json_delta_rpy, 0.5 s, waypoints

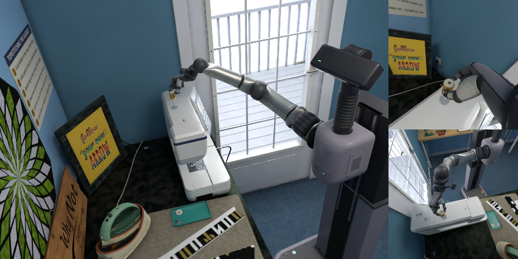R 487 -640 404, 58 14 -81, 23 -97 0, 12, tips 13 22 104, 13 55 105, 5 38 54, -8 35 48. Base. Camera 837 703 1127, -26 -78 -57, -92 37 -10

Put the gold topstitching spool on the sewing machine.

{"arm": {"position": {"x": 0.5, "y": 0.2, "z": -3.9}, "grip": 0.00, "thumb": {"thumb_x": 0.6, "thumb_y": 7.2, "thumb_z": -1.7}, "index": {"index_x": 0.9, "index_y": -7.5, "index_z": -1.9}, "middle": {"middle_x": 0.0, "middle_y": 0.1, "middle_z": 0.0}, "ring": {"ring_x": 0.0, "ring_y": 0.0, "ring_z": -0.1}}}
